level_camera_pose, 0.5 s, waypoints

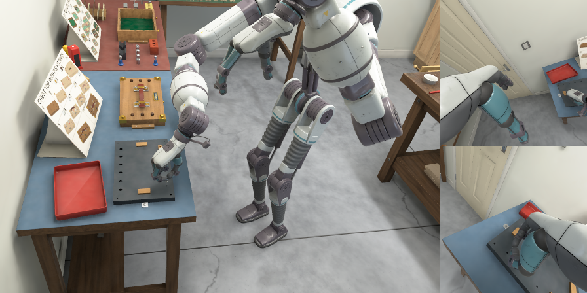R -97 1051 1048, 0 100 -1, -86 0 -52, 0, tips 24 46 133, 27 68 136, 9 55 80. L 112 491 859, 0 100 0, 86 0 51, 119, tips 21 14 152, 30 -130 154, 6 -130 154. Base. Camera 1906, 6 64 77, 99 -10 0
R476763512500600499414500448000t500500500i500500500m500500500 L528623465500600500586500551119t500500500i500500500m500500500 B500500500

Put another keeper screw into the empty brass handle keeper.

R473747523500600500414500448000t501506497i501495497m500501499
